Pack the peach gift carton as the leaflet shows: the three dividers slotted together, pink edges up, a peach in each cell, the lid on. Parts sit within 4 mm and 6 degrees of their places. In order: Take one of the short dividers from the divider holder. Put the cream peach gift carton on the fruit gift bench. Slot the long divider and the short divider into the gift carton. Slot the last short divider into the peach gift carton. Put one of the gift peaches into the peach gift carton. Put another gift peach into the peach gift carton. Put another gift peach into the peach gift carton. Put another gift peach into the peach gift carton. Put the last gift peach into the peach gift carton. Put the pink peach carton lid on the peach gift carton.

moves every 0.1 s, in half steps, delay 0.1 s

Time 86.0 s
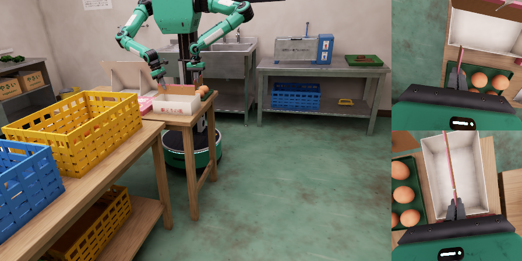C525 R447625673532594488467500405002e374554753 L496624692500600500406500534002e575522708

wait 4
R498498504
R496498504
hold
hold
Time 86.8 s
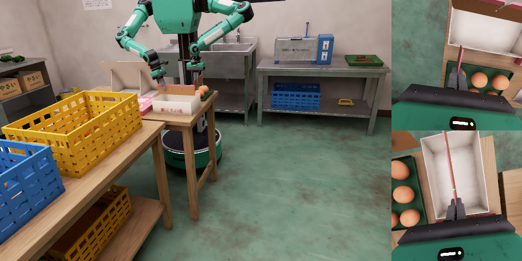C525 R446625673532594488467500406002e373554753 L496624692500600500406500534002e575523708

hold
R496508498
R496518496
R497530496
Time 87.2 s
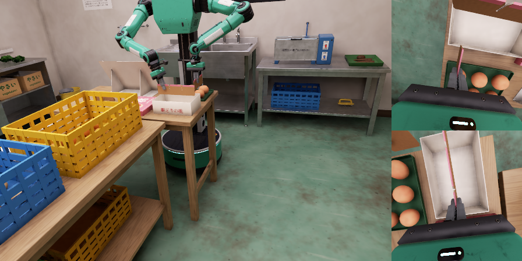C525 R446627673532594489467500405002e375555753 L496624692500600500406500534002e575523708

R498540499
R499554502
R498564504 L497498501
R498562504 L491498491
